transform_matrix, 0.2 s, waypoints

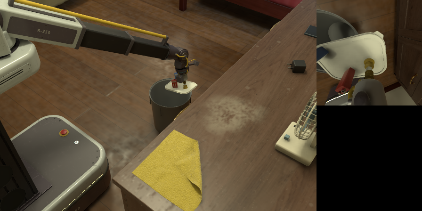R 749 -314 382, -5 -25 -97, 1 -97 25, 0. Camera -307 -1056 1560, 53 47 -71, 64 -76 -2
matrix: 0.999 0.006 -0.048 0.749 -0.007 -0.968 -0.252 -0.314 -0.048 0.252 -0.967 0.382; gripper: 0.000

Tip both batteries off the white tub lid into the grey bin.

matrix: 0.997 0.015 -0.074 0.749 -0.018 -0.906 -0.422 -0.314 -0.073 0.422 -0.904 0.378
